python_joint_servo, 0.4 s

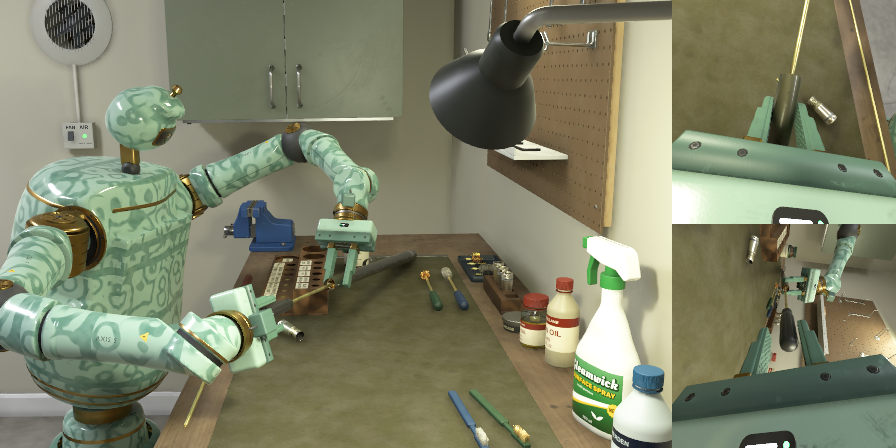R joints 90 73 -81 79 -37 94 -50, 526 -324 1043, 9 99 -12, -32 14 94, 34. L joints 131 19 -121 85 -42 55 109, 551 -22 1013, -3 -63 -78, -100 7 -1, 28. Torso joints 233. Base. Camera 892 -1304 1397, -25 95 -20, 97 26 -1
right.servo_j([1.567, 1.267, -1.412, 1.375, -0.652, 1.638, -0.876])
right.gripper.move(0.034)
left.servo_j([2.285, 0.338, -2.106, 1.487, -0.739, 0.952, 1.895])
left.gripper.move(0.028)
torso.move(0.233)
base.move(0.000, 0.000, 0.000)

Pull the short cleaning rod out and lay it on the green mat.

right.servo_j([1.469, 1.263, -1.278, 1.378, -0.704, 1.643, -1.684])
left.servo_j([2.287, 0.340, -2.106, 1.488, -0.738, 0.953, 1.894])
left.gripper.move(0.000)
torso.move(0.234)
